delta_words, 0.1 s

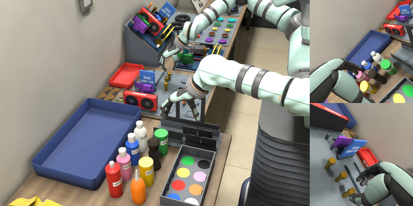R 38 774 1348, 0 100 0, -100 0 -1, 27, tips 12 19 105, 20 59 106, 5 59 106. L 55 608 770, 6 100 -2, 94 -6 -33, 81, tips 13 10 103, 18 -89 104, 3 -90 105. Base. Camera 841, -2 58 81, 100 4 0

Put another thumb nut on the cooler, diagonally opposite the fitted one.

R down 3 away 1 tipaway 0 open 1t500500500i500500500m500500500 L right 0 B500500500
